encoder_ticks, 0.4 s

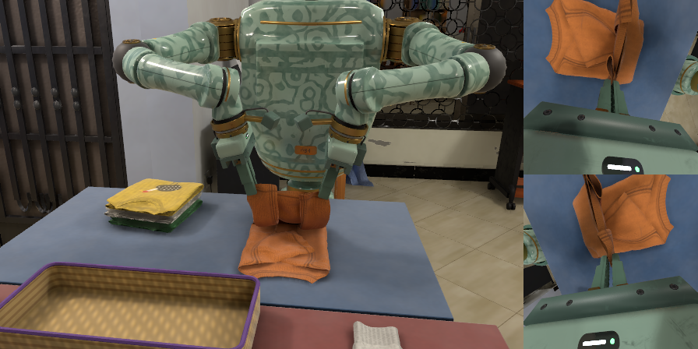R joints 92 31 -91 89 -108 90 -59, 503 -92 124, -13 26 -96, 99 -1 -14, 7. L joints 91 25 -91 87 -110 91 -56, 499 54 121, -14 -26 -96, -99 1 14, 3. Torso joints 291. Base. Camera 1334 49 437, -94 -13 -32, -14 99 0
3092,2399,1008,3065,816,3077,1377,7,3081,2335,1018,3040,798,3083,1406,3,291,0,0,2048

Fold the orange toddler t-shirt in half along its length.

3072,2340,996,2917,838,3077,1287,8,3063,2278,1005,2889,822,3083,1312,3,291,0,0,2048
